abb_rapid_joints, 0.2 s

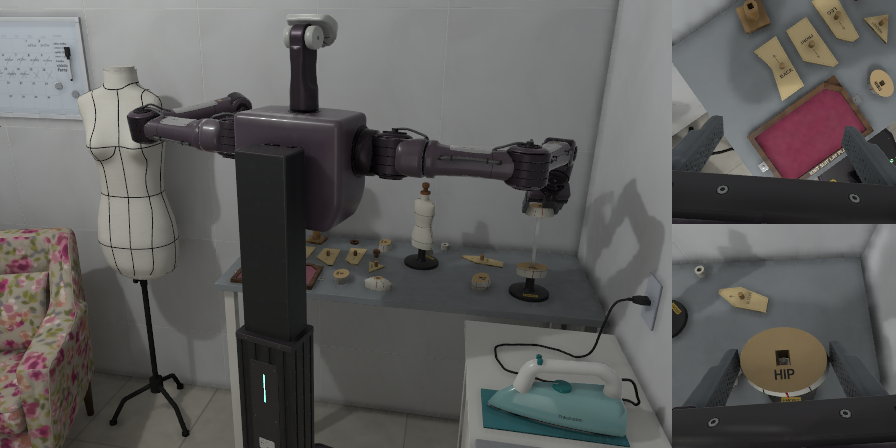R joints 81 85 -85 80 -48 15 -108, 579 -524 286, 62 21 -76, 32 -95 0, 82. L joints 75 96 -64 132 -75 3 -77, 400 331 314, 35 -15 -92, -43 -90 -1, 110. Torso joints 846. Base. Camera -1139 -669 816, 85 41 -34, 44 -90 0
T_ROB_R: MoveAbsJ [81.4,84.7,-84.7,80.4,-48.0,14.8,-107.8], vmax, fine, tool0;
T_ROB_R: g_MoveTo 82.0;
T_ROB_L: MoveAbsJ [75.1,96.4,-64.1,132.5,-75.1,3.3,-77.4], vmax, fine, tool0;
T_ROB_L: g_MoveTo 110.0;
Set_torso [845.8];
Set_base [0.0,0.0,0.0];

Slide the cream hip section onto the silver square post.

T_ROB_R: MoveAbsJ [80.7,84.6,-84.9,80.4,-47.1,14.8,-107.6], vmax, fine, tool0;
T_ROB_R: g_MoveTo 78.6;
Set_base [-0.1,0.0,0.0];
